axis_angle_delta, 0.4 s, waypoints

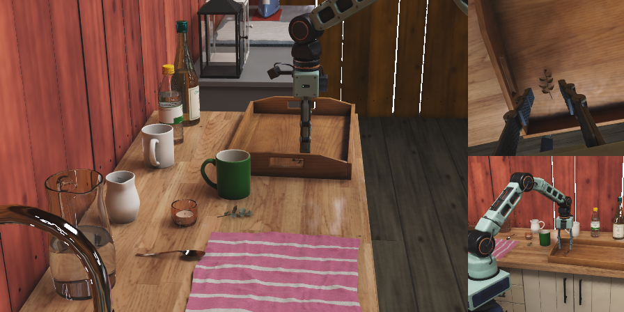R 624 -26 69, 0 0 -100, 42 -91 0, 53. Camera -139 1568 732, 48 -79 -37, -86 -51 -2

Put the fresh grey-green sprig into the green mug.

position: 0.2 6.7 10.0; rotation: -0.07 0.01 1.00 4.6
